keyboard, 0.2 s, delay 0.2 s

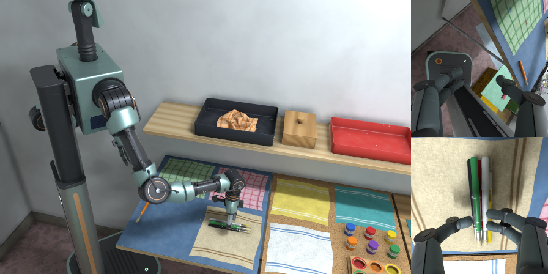R 130 1161 1064, 0 100 1, 22 -1 98, 21, tips 0 -20 129, 12 19 130, -12 18 131. L -351 1141 1436, 39 83 -40, 42 -55 -72, 59, tips 0 39 146, 12 -38 146, -12 -38 146. Base. Camera 1975, 1 56 83, 100 -2 0

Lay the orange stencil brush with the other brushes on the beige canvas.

R> a24 r3 w3 e6 z2
